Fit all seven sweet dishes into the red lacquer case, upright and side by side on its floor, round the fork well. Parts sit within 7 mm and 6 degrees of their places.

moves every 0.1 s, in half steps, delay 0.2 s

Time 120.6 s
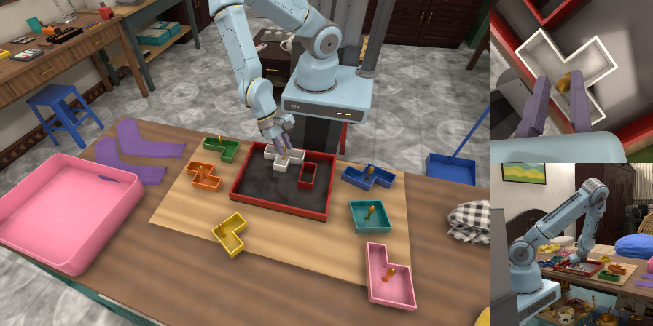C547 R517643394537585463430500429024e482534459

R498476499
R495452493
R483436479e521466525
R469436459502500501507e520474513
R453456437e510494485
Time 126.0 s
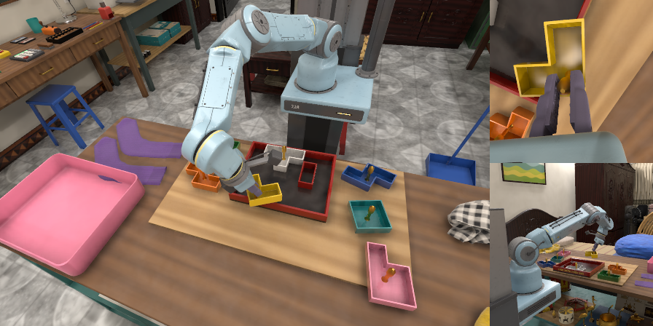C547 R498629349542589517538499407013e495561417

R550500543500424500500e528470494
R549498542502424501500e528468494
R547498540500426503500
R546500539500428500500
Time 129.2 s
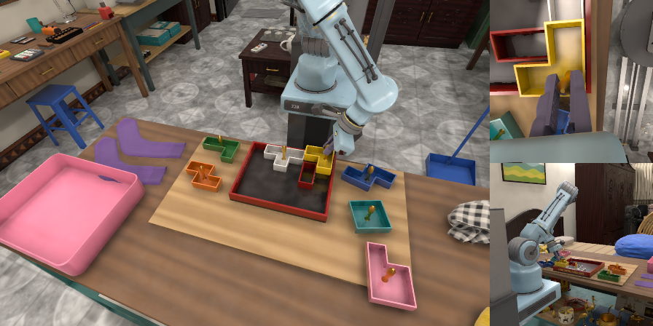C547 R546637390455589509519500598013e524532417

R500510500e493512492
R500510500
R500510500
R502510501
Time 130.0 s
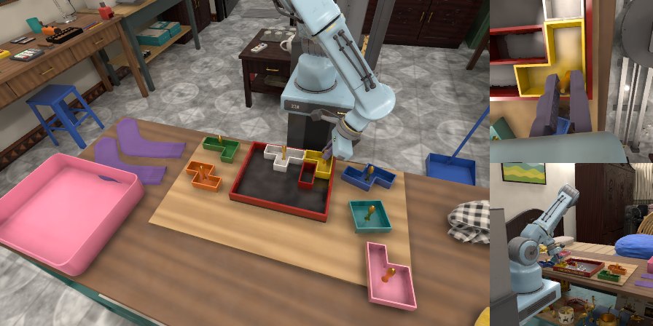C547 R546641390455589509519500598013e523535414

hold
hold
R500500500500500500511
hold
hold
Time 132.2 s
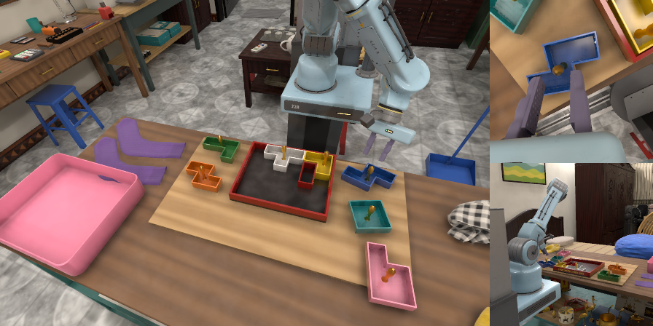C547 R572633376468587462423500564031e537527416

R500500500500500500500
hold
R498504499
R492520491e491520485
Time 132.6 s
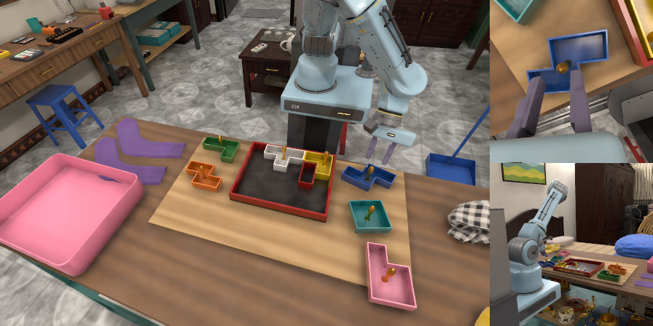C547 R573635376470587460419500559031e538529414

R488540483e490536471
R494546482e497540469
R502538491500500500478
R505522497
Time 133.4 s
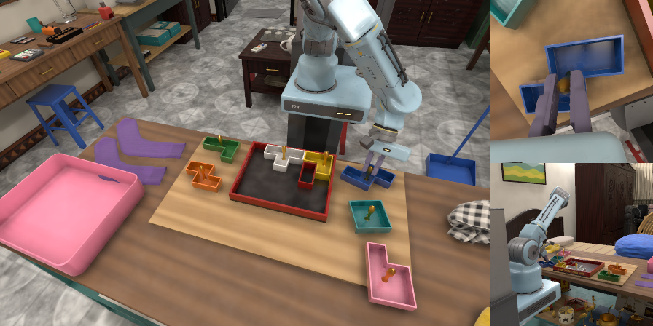C547 R572644372470587460419500559013e538538408

R497450500500500500494
R484430497497498500500
R466424491497494500500e468444559
R436446484500488500500
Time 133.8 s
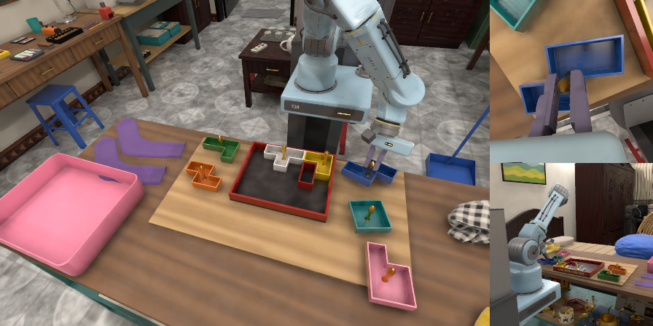C547 R572637372470587460419500559013e537534411

R409476479500482500500
R394492476500480500500
R394498476500480500500
R392498475498480499500e428504542
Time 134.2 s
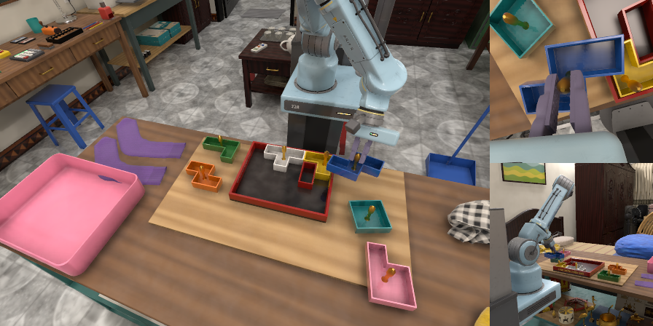C547 R556628369474586457414500551013e527524423

R395498475498480499500e432508540
R394500476500480500500e440508539
R398502477499482502500e447510534
R411506480497484500500
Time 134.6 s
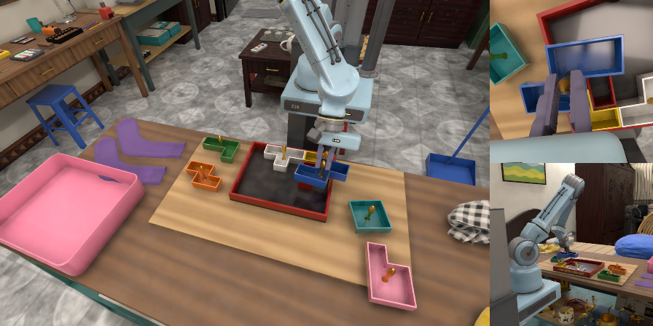C547 R533628364482587454407500537013e513524432

R430510485498488499500
R448518489
R469522493
R487516497
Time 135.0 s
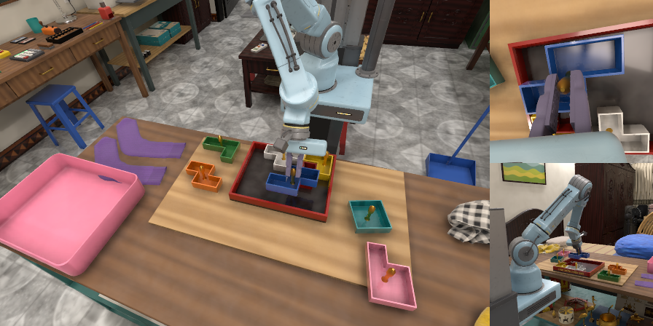C547 R515630360487586451404500527013e503527438

hold
hold
hold
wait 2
R502500501
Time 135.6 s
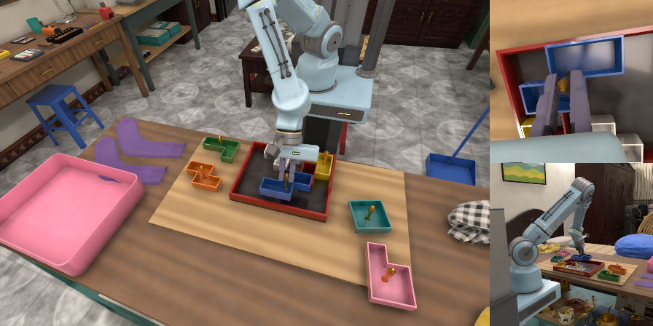C547 R513633359487586451404500527013e500530437

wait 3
R501502498
R504506498502498501500
R504510498
R501510498
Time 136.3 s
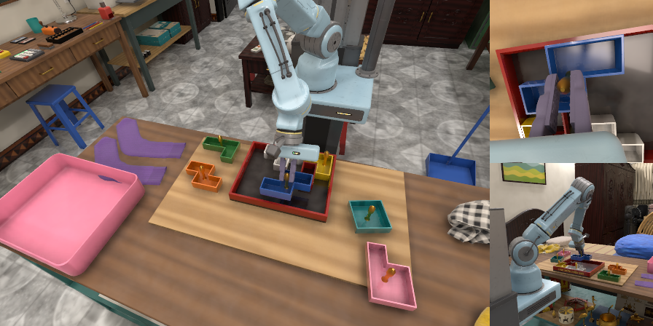C547 R513633359487586451404500527013e500530437

R500510500502500501500
R501510498
R501510498
R500512500
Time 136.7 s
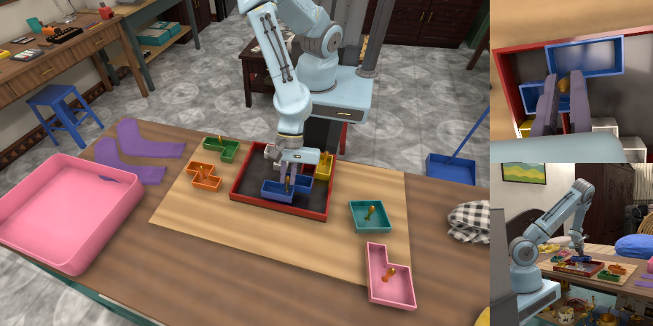C547 R513635359486587452403499526013e500532435

R500512503
R500512500
R500510500
R500510500
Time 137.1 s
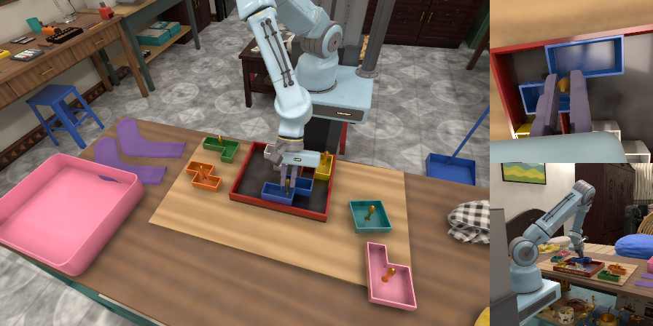C547 R514638359486587453403499526013e499534433

R500510500
R499512502
R500512500
R500510500
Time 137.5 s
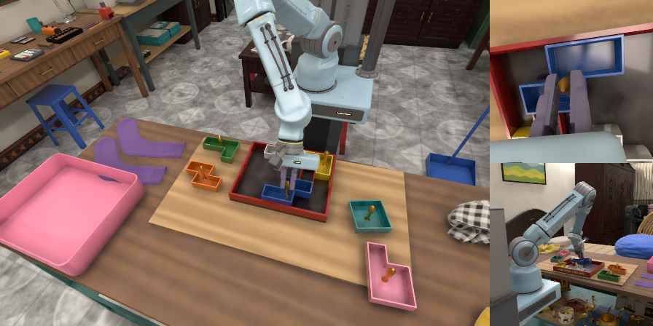C547 R514640359486587453403499526013e498535432

R500508500
hold
hold
R500500500
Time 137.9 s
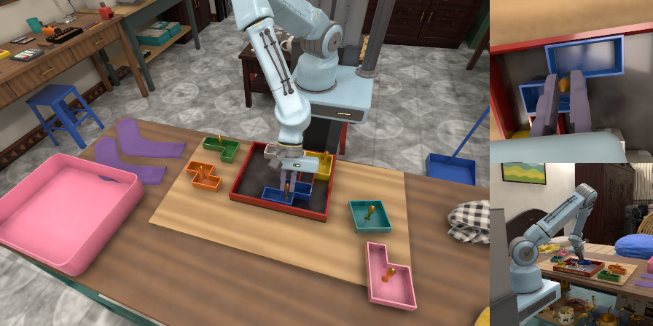C547 R514642359486587452403499526013e497537431

hold
hold
hold
R500500500500500500511
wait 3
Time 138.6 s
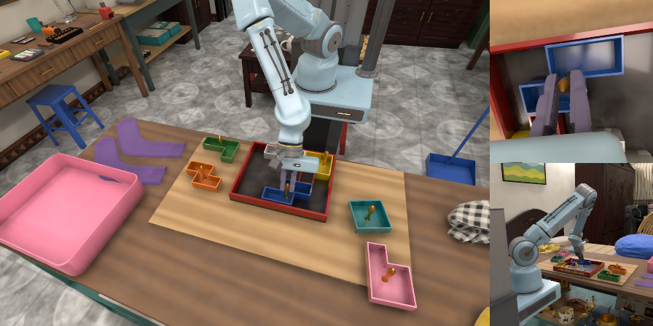C547 R513643359486587453403499526015e497537431

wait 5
R497500500
hold
hold
hold
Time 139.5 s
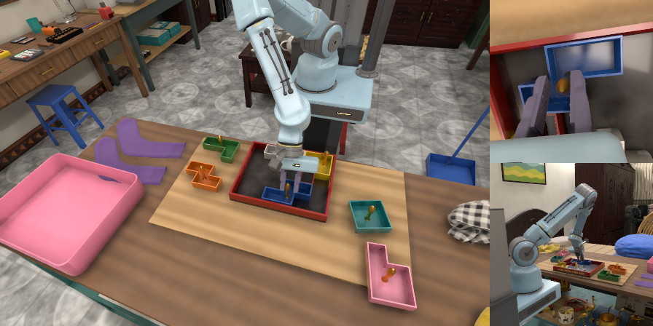C547 R513643359486587453403499526024e497537431

R499476502
R501450498
R519436479
R539440454499500502507e543470491
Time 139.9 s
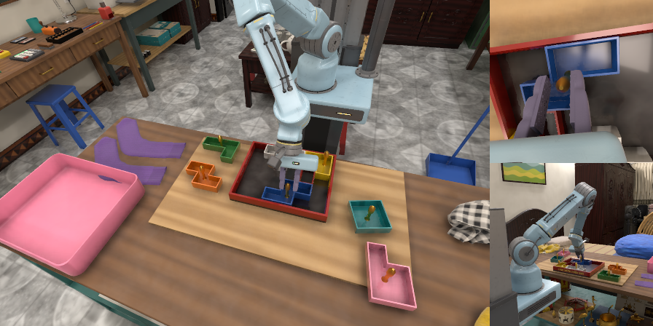C547 R513639359486587453403499526024e498536432

R558462431497498500500
R571484418
R579498412498498499500
R579500412497498500500
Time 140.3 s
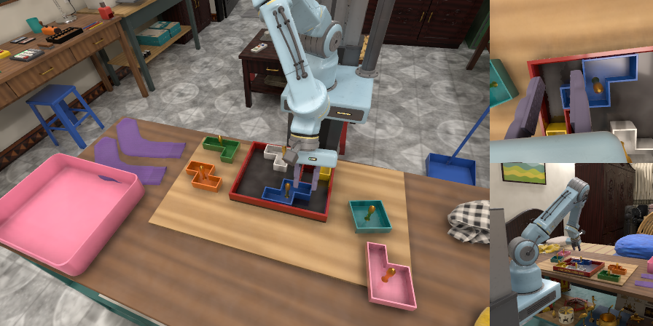C547 R522629348486586451403499525031e507530430

R576502412e544544435
R580502410497498500500e547550435
R580504410e551552436
R577504413497498500500e556554440
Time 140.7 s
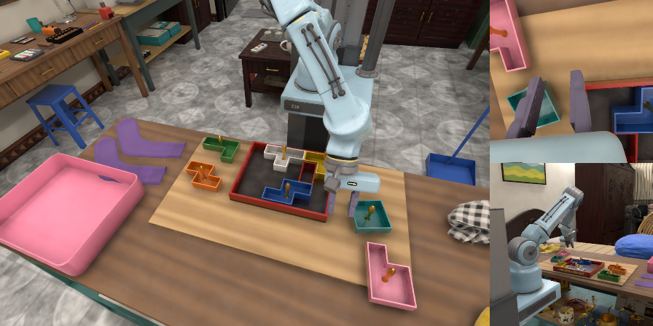C547 R540629328487586450403499524031e517537416

R567512423497498500500
R557516433
R543524450497500500500
R528528468
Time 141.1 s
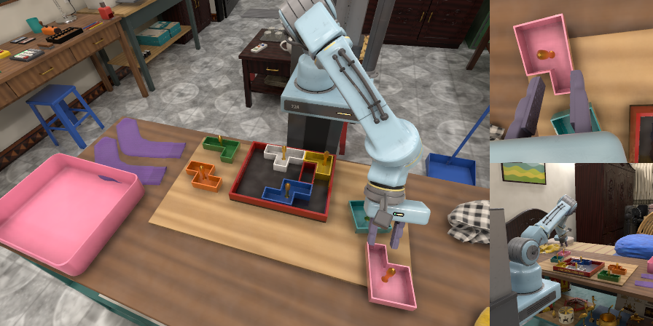C547 R555631311488585449403500523031e528549403

R511518486
hold
hold
hold
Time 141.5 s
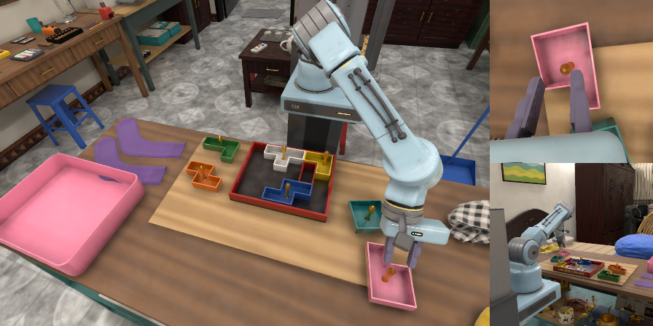C547 R561635304487585448403500523031e535557397

R493522489
R491540480498498499500
R497546485
R505536494500500500478
R507520498
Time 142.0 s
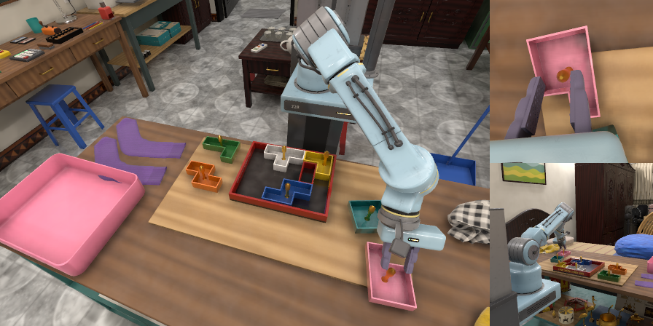C547 R560639302488585448403500523031e535561396

R501510498500500500500
hold
R500500500
hold
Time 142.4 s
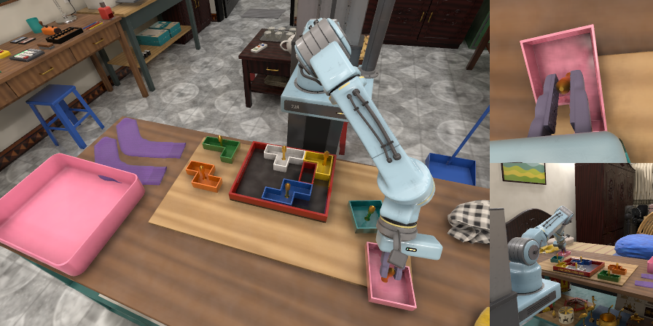C547 R561644301488585448403500522014e536565394

R500500500500500500494
R500496500
R500472500e492488507
R499440502e490470512
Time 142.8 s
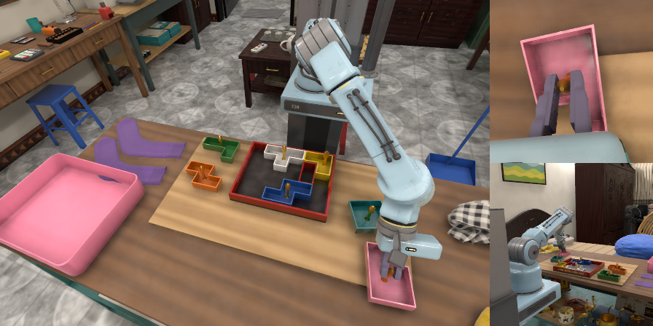C547 R560644301488585448403500522013e537564394

R494412508e488448521
R488404518e483436530
R465426546
R443456577500502500500
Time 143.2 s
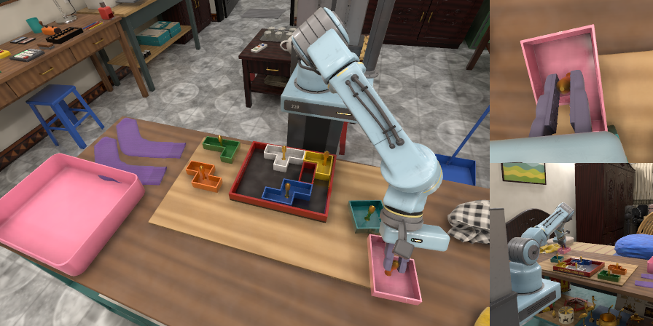C547 R560633302488585448403500522013e535558397

R431480593500504500500
R432494594e445438566
R431502596500504500500e447448566
R428502599
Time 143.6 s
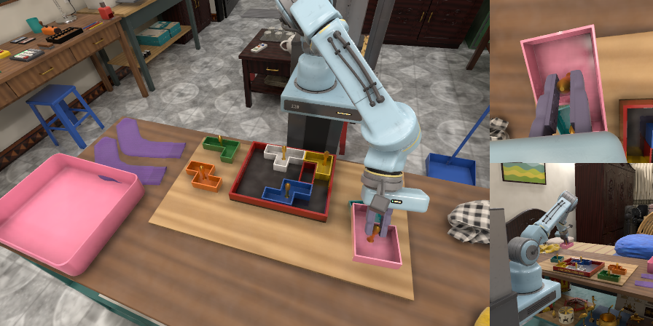C547 R549622316487584448403500524013e525542409

R432500597501502498500
R430502597501504498500
R430500597e464460571
R431500596502502501500e465464572
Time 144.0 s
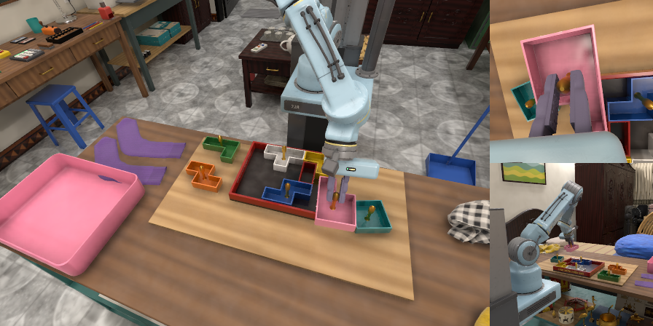C547 R535622337486584448403500525013e515530423

R428500596502504501500e468468575
R429502595500504500500e471472574
R430502597e469474577
R432500594501502498500e470478579
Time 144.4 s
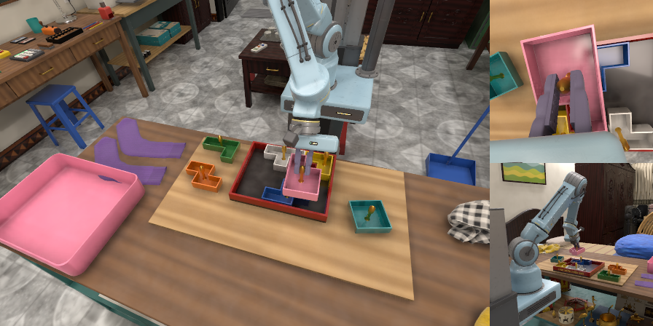C547 R519622358485584448404500528013e508522439

R431502593500504500500
R432508591500504500500
R446526574
R462542554
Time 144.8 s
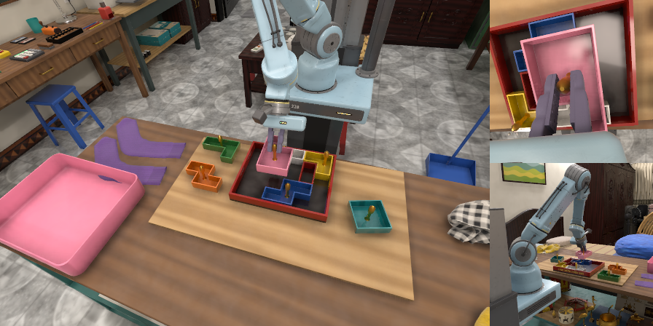C547 R504623379484584449405500530013e501518456

R477548528
R491540511
R500524500
R500508500
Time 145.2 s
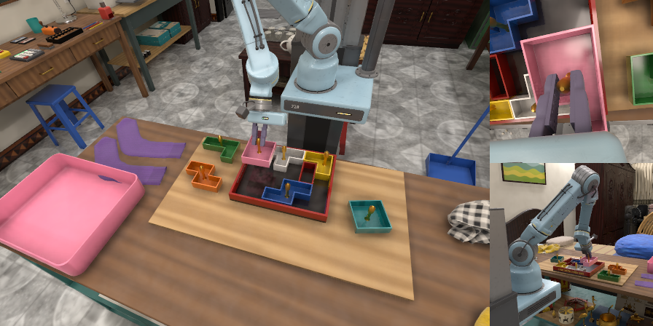C547 R495630391484584449405500531013e490523466

hold
hold
hold
R500504500
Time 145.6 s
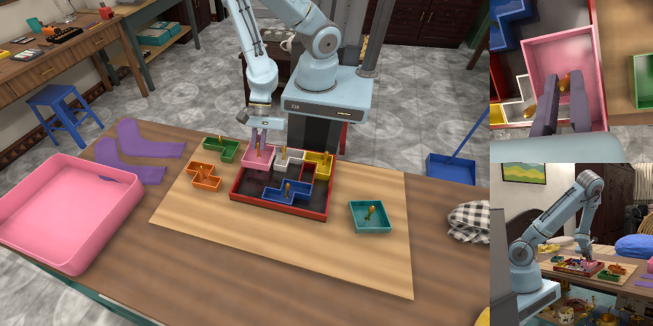C547 R495634391484585449405500531013e487527465

R500508500500502500500
R500510500
R500510500
R499510502
R500510500499500502500
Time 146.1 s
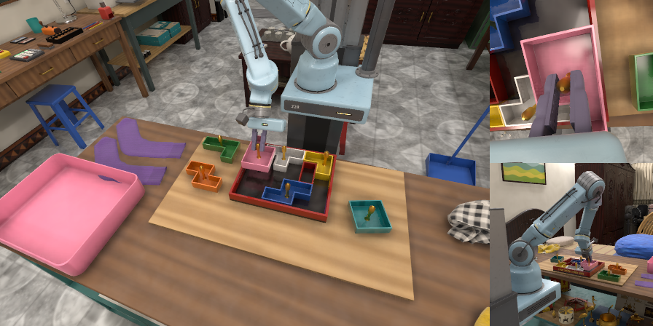C547 R495635391483585449405500531013e486528464

R500512500
R500512500
R500510500
R502510501
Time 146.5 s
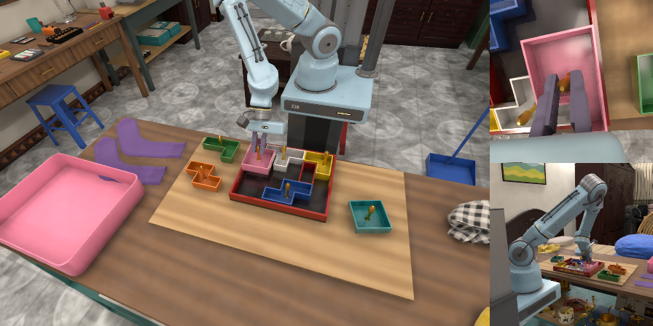C547 R495638391483584449405500532013e483531464

R499510502
R499512502
R499510502
R499510502
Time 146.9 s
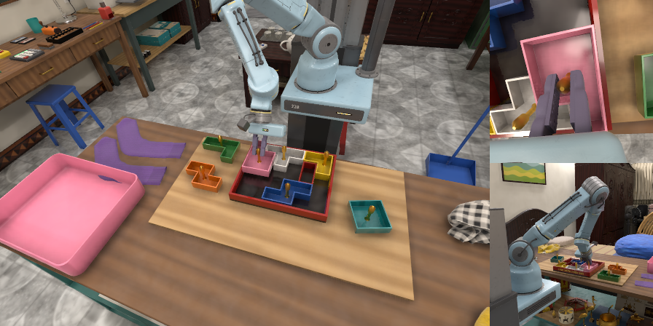C547 R495640391483584449405500531013e481534463

R499510502
R498512499
hold
R500500500
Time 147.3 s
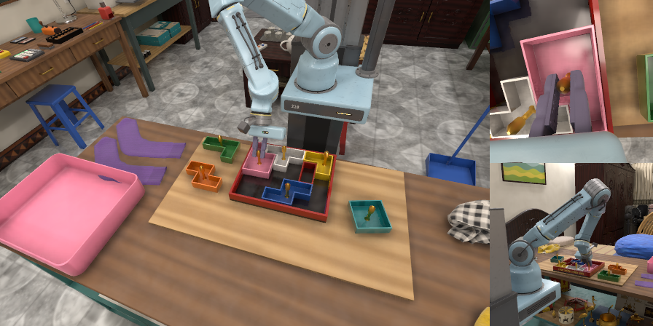C547 R495642391483584449405500531013e480536462

hold
hold
hold
hold
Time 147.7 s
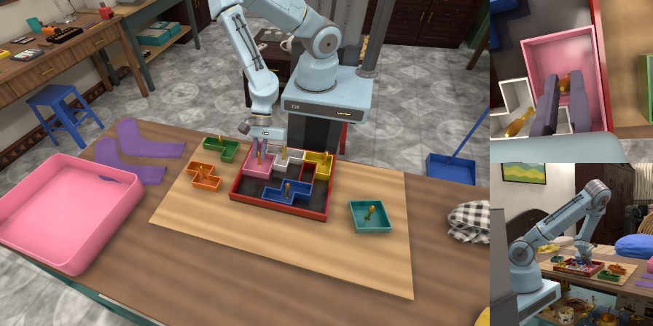C547 R495643391483584449405500531013e479537462

hold
R499500502500500500511
hold
hold
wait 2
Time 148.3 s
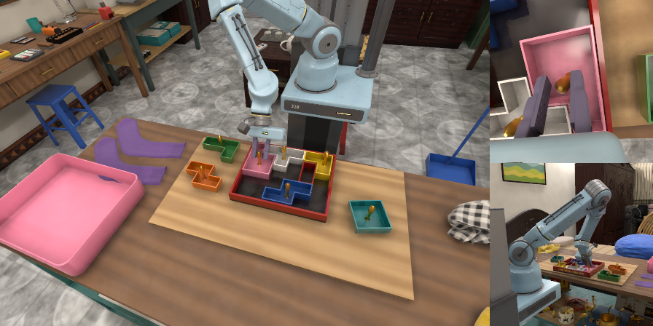C547 R495643391483584449405500531024e479537462

hold
R497478500
R492454504
R477438515503496500500
R460438527503492500507
R439458544501484498500
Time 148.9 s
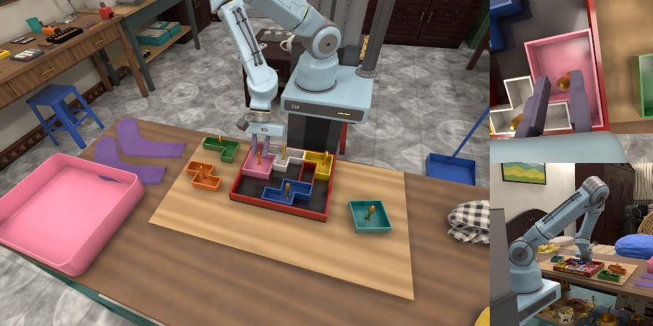C547 R494638392483584449405500531024e483531464

R422482558503476500500
R415498565503474500500
R417504565503474500500
R427512556504476498500
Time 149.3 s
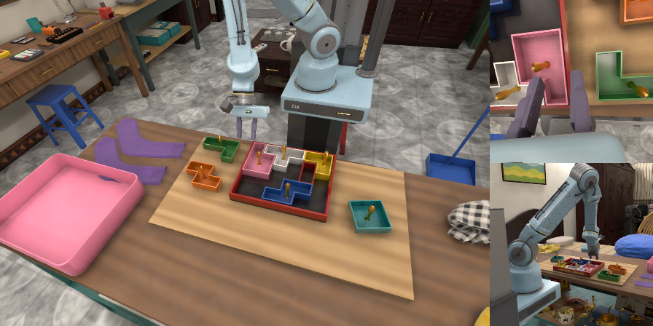C547 R482629401489585449402499520031e492520475

R438516548503480500500
R454524535503486500500
R471526523
R489518507500498500500
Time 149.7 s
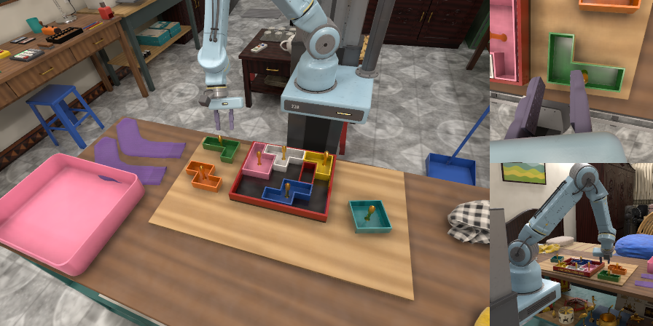C547 R466631413499587450400500502031e490520480

hold
R500500500
hold
R500504500
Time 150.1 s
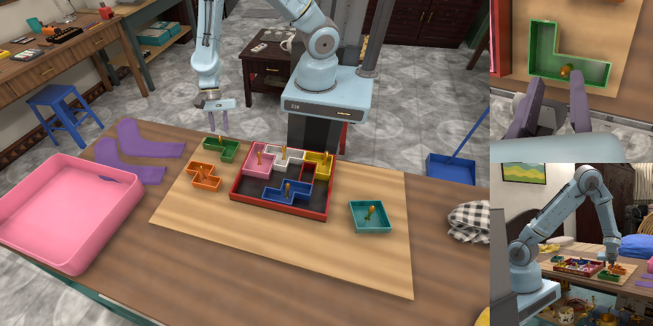C547 R463634416500587450400500499031e486524482

R501524493500498500500
R502544488
R503548490
R507538495500500500478
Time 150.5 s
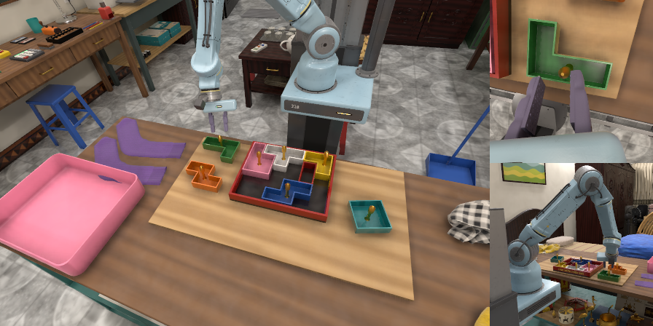C547 R463636416501587450400500499031e485525481

R506524499
R504510501
hold
hold
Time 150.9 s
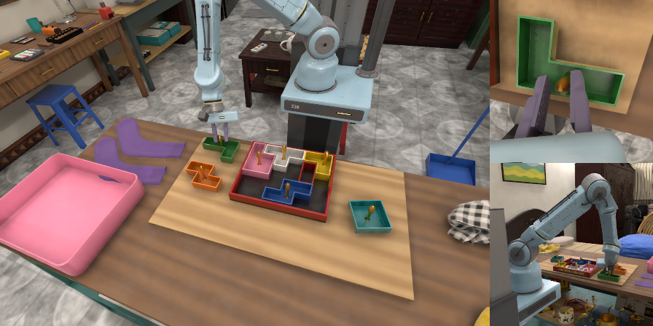C547 R464645414501587450400500498018e478533481

hold
R500472500500500500495
R500440500
R502412501e575424480
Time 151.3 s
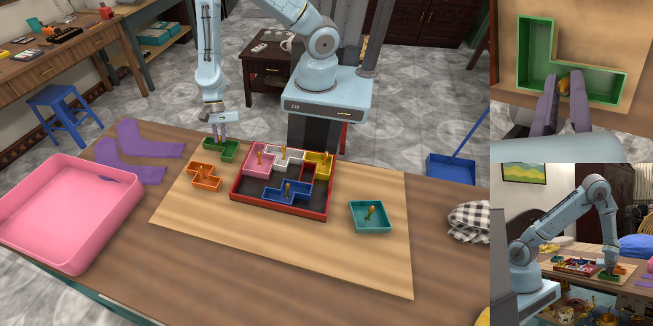C547 R464645414501587450400500498013e478533481

R504400498500502500500e589420479
R525404479500512500500
R547432461500526500500
R566462443500540500500
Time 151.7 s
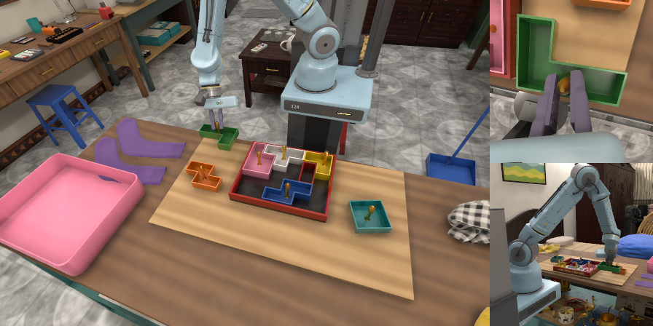C547 R464628414500587450400500499013e493518478

R577486439500552500500
R583498435501556498500
R584500434501558498500
R585500435500558500500e552496429
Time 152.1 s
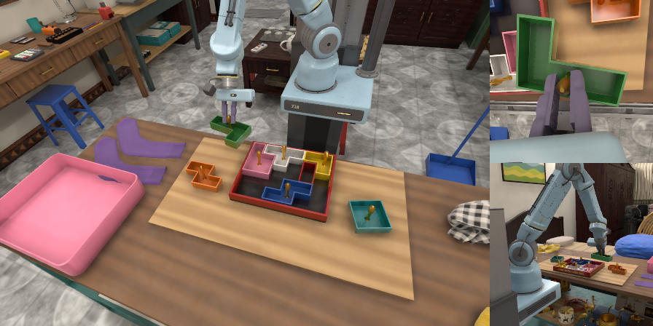C547 R477618403486587452404500527013e508509470

R584498437502558501500e544504433
R584500437502558501500e539510429
R585500435500558500500
R585500435500558500500
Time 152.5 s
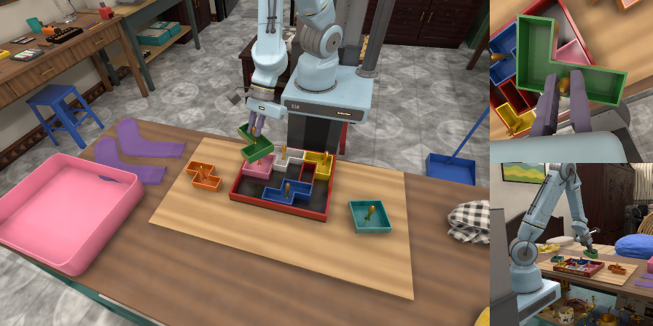C547 R495618389467587462424500565013e519508455

R585498435500558500500
R587500434500558500500
R586502438500556500500
R586512438500550500500
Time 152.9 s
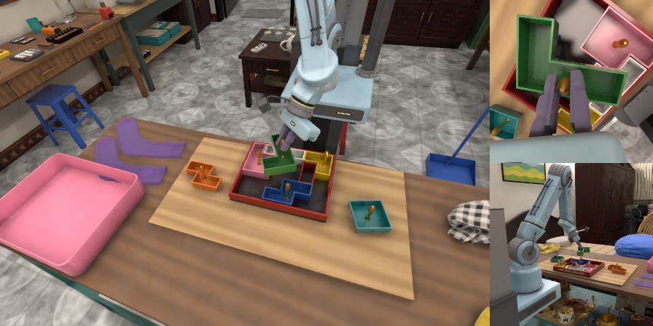C547 R514618375455587480460500591013e527513438

R582524440502542501500
R554548459502524501500
R522566482500508500500
R503564497
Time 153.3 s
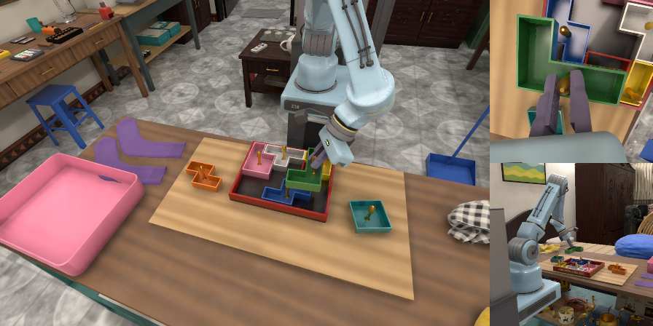C547 R532621361450587498496500600013e537523420

R500546500
R500524500
hold
hold
